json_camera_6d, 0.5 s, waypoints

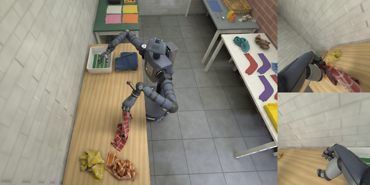R -370 -301 1562, 1 99 11, -100 1 0, 43, tips 15 18 124, 21 76 126, 4 76 125, -13 76 122, -28 79 109. L -106 130 1183, -21 70 68, 63 -44 64, 0, tips 16 -47 121, 22 -59 126, 4 -54 124, -12 -51 122, -28 -53 109. Base. Camera 1423, -1 -53 -85
{"right": {"position": [-0.370, -0.301, 1.562], "rotation": [-0.003, 0.106, -0.994, -1.000, 0.011, 0.004], "gripper": 0.043, "thumb": [0.015, 0.018, 0.124], "index": [0.021, 0.076, 0.126], "middle": [0.004, 0.076, 0.125], "ring": [-0.013, 0.076, 0.122], "little": [-0.028, 0.079, 0.109]}, "left": {"position": [-0.106, 0.130, 1.183], "rotation": [-0.749, -0.565, 0.347, 0.628, -0.440, 0.642], "gripper": 0.000, "thumb": [0.016, -0.047, 0.121], "index": [0.022, -0.059, 0.126], "middle": [0.004, -0.054, 0.124], "ring": [-0.012, -0.051, 0.122], "little": [-0.028, -0.053, 0.109]}, "base": [0.000, 0.000, 0.000]}

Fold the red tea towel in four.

{"right": {"position": [-0.370, -0.302, 1.561], "rotation": [-0.002, 0.106, -0.994, -1.000, 0.011, 0.003], "gripper": 0.044, "thumb": [0.015, 0.018, 0.124], "index": [0.021, 0.076, 0.126], "middle": [0.004, 0.076, 0.125], "ring": [-0.013, 0.076, 0.122], "little": [-0.027, 0.079, 0.109]}, "left": {"position": [-0.139, 0.054, 1.158], "rotation": [-0.693, -0.610, 0.385, 0.666, -0.336, 0.666], "gripper": 0.000, "thumb": [0.018, -0.067, 0.110], "index": [0.020, -0.040, 0.118], "middle": [0.004, -0.049, 0.121], "ring": [-0.012, -0.051, 0.122], "little": [-0.028, -0.053, 0.109]}, "base": [0.000, 0.000, 0.000]}
